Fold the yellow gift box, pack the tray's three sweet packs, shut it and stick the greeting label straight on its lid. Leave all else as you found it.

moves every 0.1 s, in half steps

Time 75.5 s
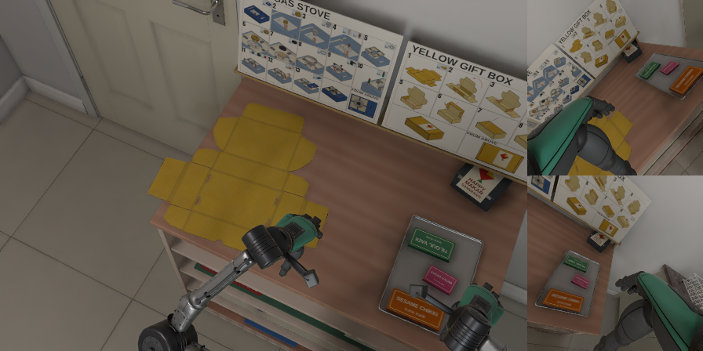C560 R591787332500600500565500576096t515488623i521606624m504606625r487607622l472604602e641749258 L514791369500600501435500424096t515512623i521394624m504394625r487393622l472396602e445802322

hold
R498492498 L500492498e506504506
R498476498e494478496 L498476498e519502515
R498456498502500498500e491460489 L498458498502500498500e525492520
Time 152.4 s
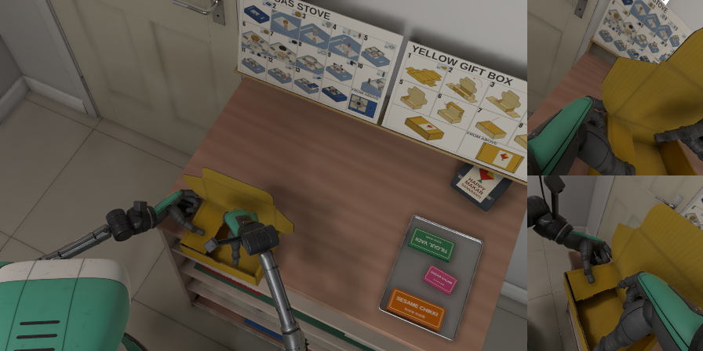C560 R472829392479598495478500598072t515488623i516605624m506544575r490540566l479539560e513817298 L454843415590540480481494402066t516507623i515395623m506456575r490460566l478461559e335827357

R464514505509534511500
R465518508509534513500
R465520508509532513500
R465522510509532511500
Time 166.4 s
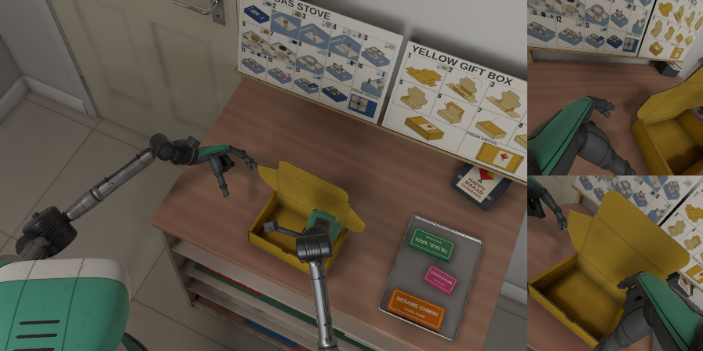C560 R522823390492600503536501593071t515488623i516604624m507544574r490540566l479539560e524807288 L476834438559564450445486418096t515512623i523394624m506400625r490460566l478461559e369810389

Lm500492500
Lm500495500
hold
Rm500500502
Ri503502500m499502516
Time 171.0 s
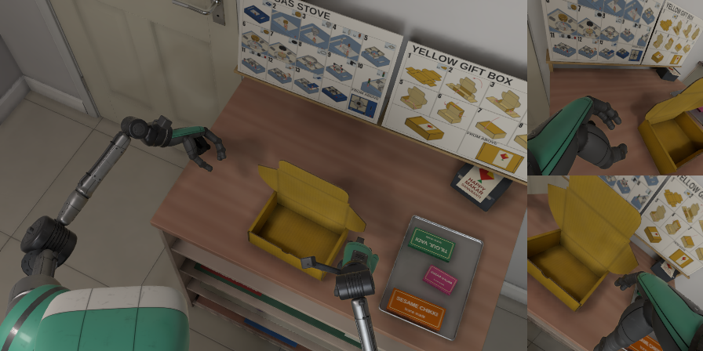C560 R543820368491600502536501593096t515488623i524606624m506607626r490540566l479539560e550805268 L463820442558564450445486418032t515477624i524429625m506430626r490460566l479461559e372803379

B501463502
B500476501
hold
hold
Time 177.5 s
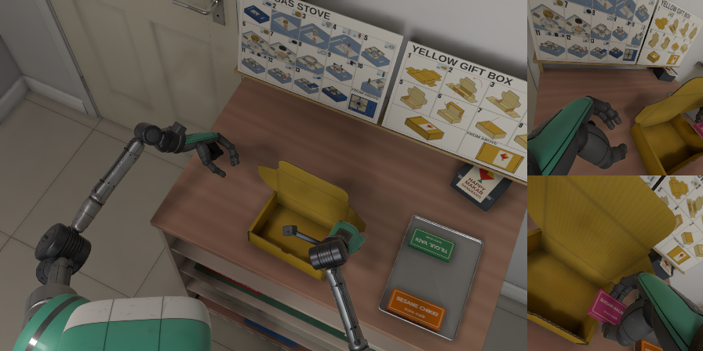C560 R535828387500600499551501586041t515518624i524575625m507575625r490542556l478542551e548813289 L469821439559564450445486418032t515477624i524429625m506430626r490460566l479461559e381803374

R411500562e457498573
R414502560
R422514561
R436524556
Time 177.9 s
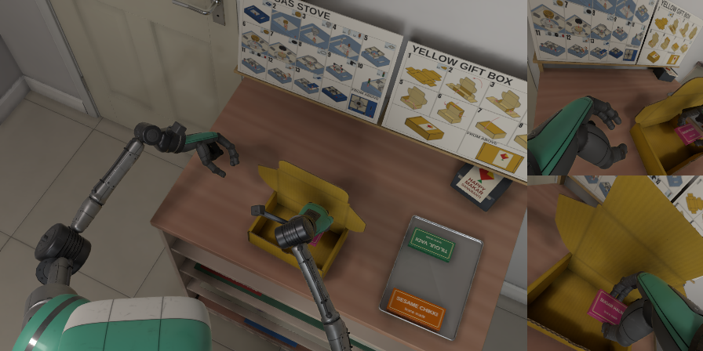C560 R518830400500600499551501586041t515518624i524575625m507575625r490542556l478542551e538812303 L469821439559564450445486418032t515477624i524429625m506430626r490460566l479461559e381803374

R461520535502500500500
hold
R500500500
hold
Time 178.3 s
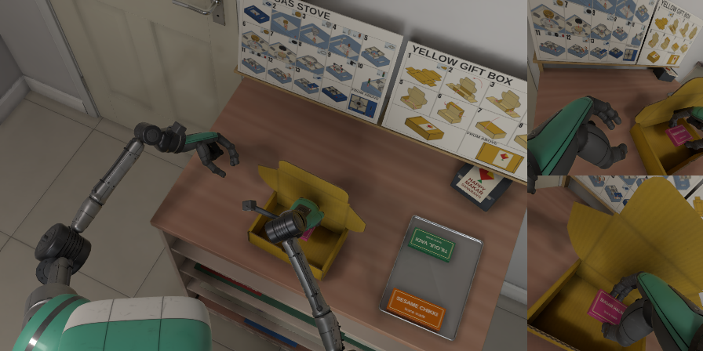C560 R515832403500600500551500586041t515518624i524575625m507575625r490542556l478542551e534812307 L469821439559564450445486418032t515477624i524429625m506430626r490460566l479461559e381803374

hold
hold
R500530502
R502560504
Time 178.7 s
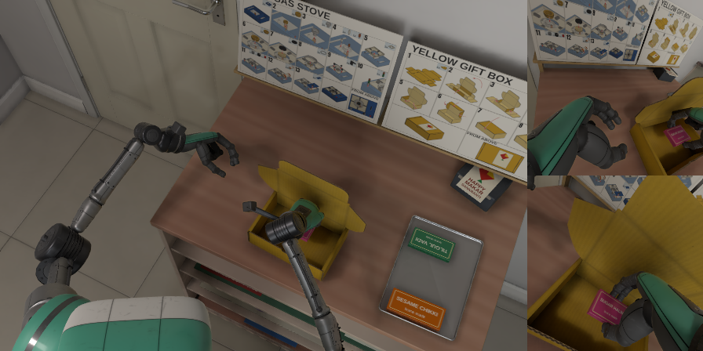C560 R515836403500600500551500586041t515518624i524575625m507575625r490542556l478542551e534813306 L469821439559564450445486418032t515477624i524429625m506430626r490460566l479461559e381803374

R502578504
R502572504t502512498m499494499r500501499
R500554502
R498532500t501509499i499495499m500495499r500501500
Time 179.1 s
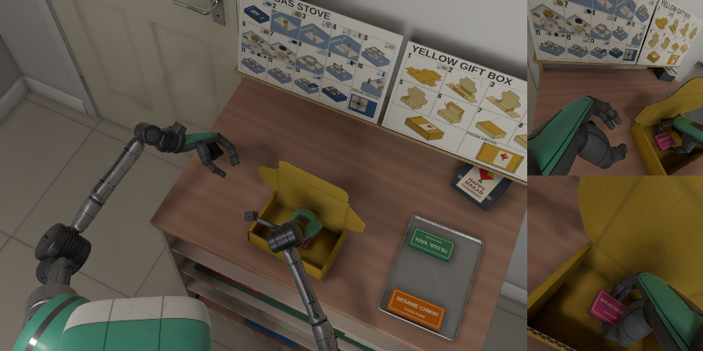C560 R515849404499600500551501586041t516518624i524575625m506575625r490543556l478542551e532817303 L469821439559564450445486418032t515477624i524429625m506430626r490460566l479461559e381803374

R500514500t500503500i500498500m500498500r500500501
Rt499500500i500501500m501501500r500499500
R500500498t499499500m500502500r500499500
Rt499499500i500502500m500502500
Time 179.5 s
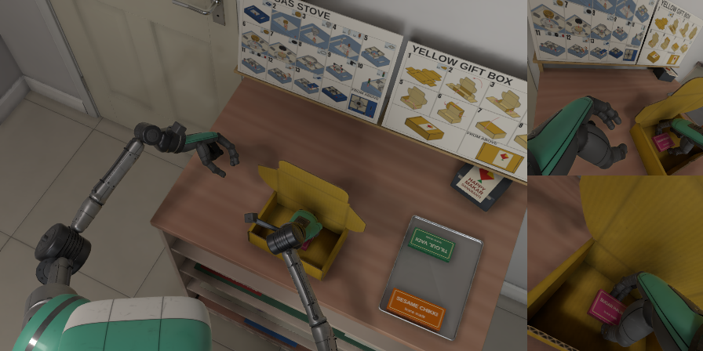C560 R515850404500600500551500586045t515516625i524576625m507577625r490542556l478542551e532818303 L469821439559564450445486418032t515477624i524429625m506430626r490460566l479461559e381803374

Rt500498500i500502500m500502500
Rt500496500i500505500m500504500r500500502l500499501
Ri500504500
Rr500499506l500499504
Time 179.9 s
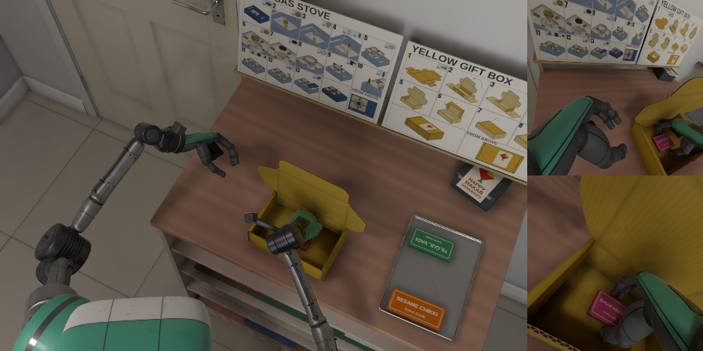C560 R515850404500600500551500586053t515513625i524581625m507581625r490542558l478541552e532818303 L469821439559564450445486418032t515477624i524429625m506430626r490460566l479461559e381803374

Rr500499504l501499503
Rl501499506
Rr500500502
R500492500t500498500i500503500m500503500l500500504
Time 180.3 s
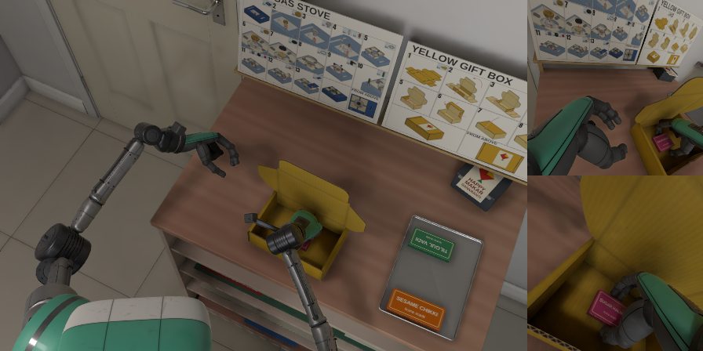C560 R515850404500600500551500586054t515512625i524581625m507581625r490541562l478539558e532818303 L469821439559564450445486418032t515477624i524429625m506430626r490460566l479461559e381803374

R498458496t500494500i500507500m500507500r500500502e511486509
R499420490i500506500m500507500r500500502
R510402479r500500502
R524412466
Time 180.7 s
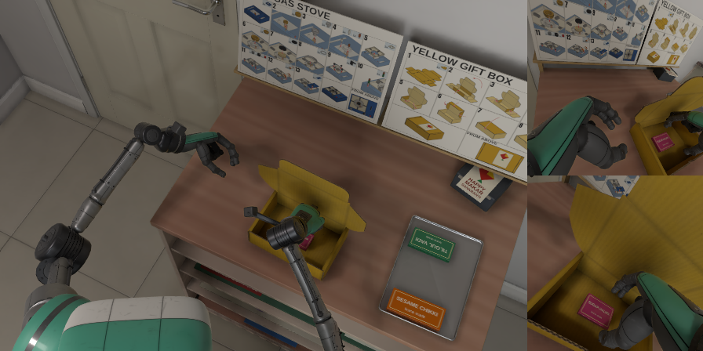C560 R516835401500600500551500586066t515507625i524587625m507588625r490541565l478540559e535814304 L469821439559563450445486418032t515477624i524429625m506430626r490460566l479461559e381803374

R551442451r500499501
R572472441r500499501
R583492436498498500500
R583496434500496500500
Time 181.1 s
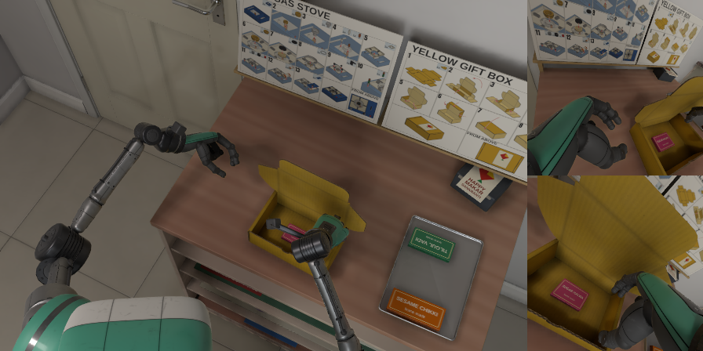C560 R531829389500600500551500586066t515506625i524587625m507588625r490540566l478540559e544814294 L469821439559564450445486418032t515477624i524429625m506430626r490460566l479461559e381803374

R583498436500496500500e552490419
R585498436498496500500
R587498438498496500500
R586500440500494500500
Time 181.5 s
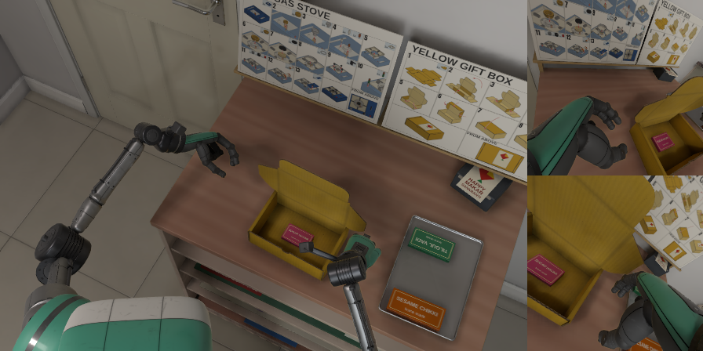C560 R548829376500600500548500588066t515506625i524587625m507588625r490540566l478540559e553811278 L469821439559563450445486418032t515477624i524429625m506430626r490460566l479461559e381803374

R590502444500494500500
R594502448
R596504453498496500500
R595504455500496500500
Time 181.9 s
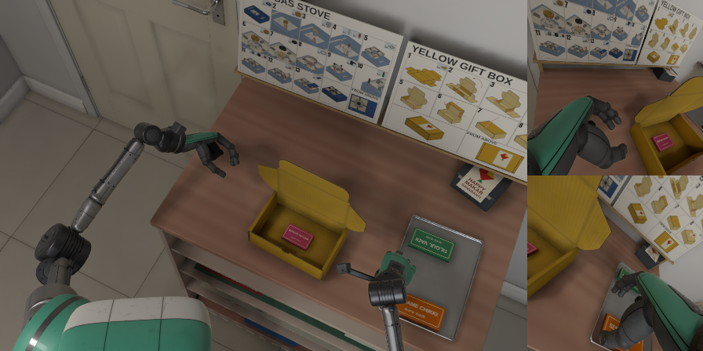C560 R567830365500600500545500590066t515506625i524587625m507588625r490540566l478540559e559806263 L469821439559564450445486418032t515477624i524429625m506430626r490460566l479461559e381803374

R595506455500496500500
R591512456500496500500
R575536465500496500500
R552556474
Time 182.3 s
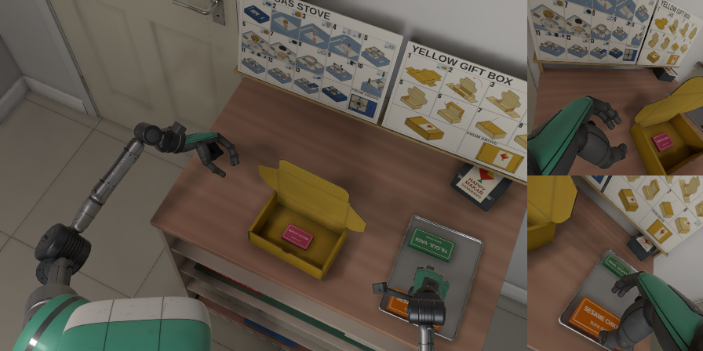C560 R584835357500600500542500591066t515506625i524587625m507588625r490540566l478540559e561800253 L469821439559564450445486418032t515477624i524429625m506430626r490460566l479461559e381803374

R527546486500498500500
hold
hold
hold
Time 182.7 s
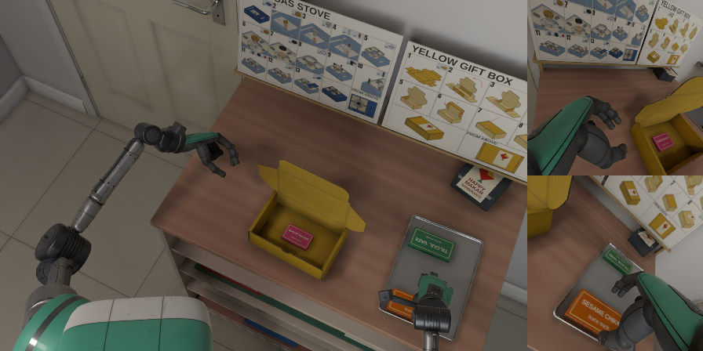C560 R586839356500600500541500591066t515506625i524587625m507588625r490540566l478540559e561801251 L469821439559564450445486418032t515477624i524429625m506430626r490460566l479461559e381803374

hold
R498526498
R498550496
R498550496
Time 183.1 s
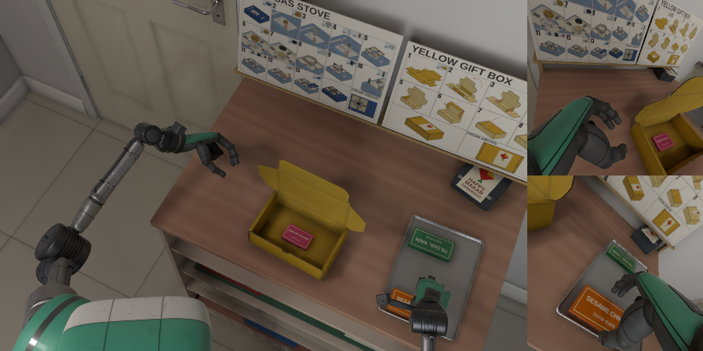C560 R586846356500600500542500591066t515506625i524587625m507588625r490540566l478540559e560802250 L469821439559564450445486418032t515477624i524429625m506430626r490460566l479461559e381803374

R500530500
R500520500
R500518502
R503510508
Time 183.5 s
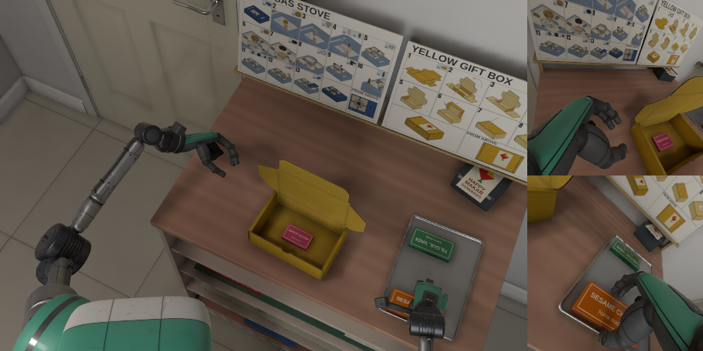C560 R586850356500600500542500591067t515506625i524587625m507588625r490540566l478540559e559804250 L469821439559564450445486418032t515477624i524429625m506430626r490460566l479461559e381803374

R507502515
R509500519
R509500521
R509500521
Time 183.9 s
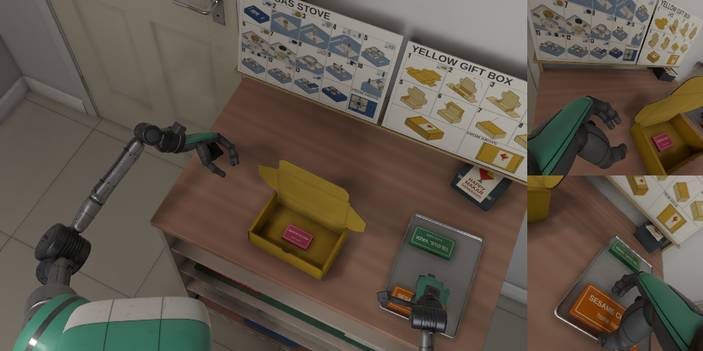C560 R588850360500600500542500591069t515503624i524587625m507588625r490540566l478540559e558806254 L469821439559564450445486418032t515477624i524429625m506430626r490460566l479461559e381803374

R507500519
R505502510t501504500
R504504504t501501500i500497500m500497500
R502506500i500495500m500495500
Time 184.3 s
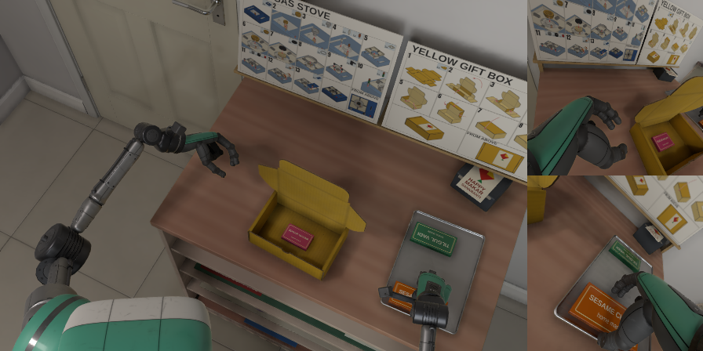C560 R589850362500600500542500591068t515503624i524586625m507587625r490540566l478540559e558806257 L469821439559564450445486418032t515477624i524429625m506430626r490460566l479461559e381803374

R500506500i500495500m500495500
Rt500501500i500495500m500495500
Ri500495500m500495500
Ri500495500m500495500
